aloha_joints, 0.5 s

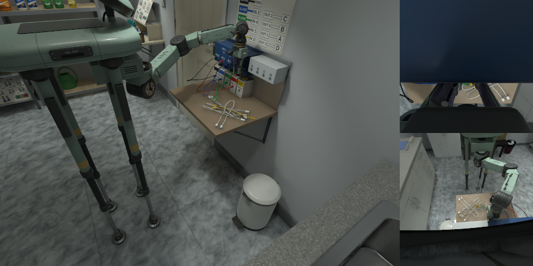R joints -34 108 80 68 -101 -103 -37, 838 -18 997, 6 0 -100, 1 -100 0, 13. Torso joints 602. Base. Camera -9 -960 1495, 41 66 -63, 86 -51 2
[-0.596, 1.885, 1.397, 1.184, -1.765, -1.793, -0.649, 0.10, 0.602, 0.000, 0.000, 0.000]

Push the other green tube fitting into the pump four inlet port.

[-0.546, 1.879, 1.412, 1.091, -1.740, -1.796, -0.600, 0.00, 0.602, 0.000, 0.000, 0.000]
